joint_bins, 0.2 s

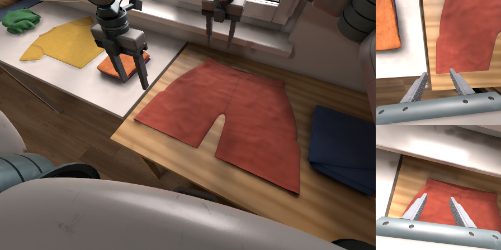R joints 101 3 -97 67 -92 84 -108, 744 49 165, 26 -5 -96, -13 -99 1, 69. L joints 116 58 -109 129 -75 86 -119, 454 289 161, -4 1 -100, -13 -99 0, 69. Torso joints 587. Base. Camera 121 19 536, 49 13 -86, 25 -97 0

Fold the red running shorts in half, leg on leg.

122 119 123 112 119 119 128 125 124 129 122 138 118 120 133 126 128 128 128 128
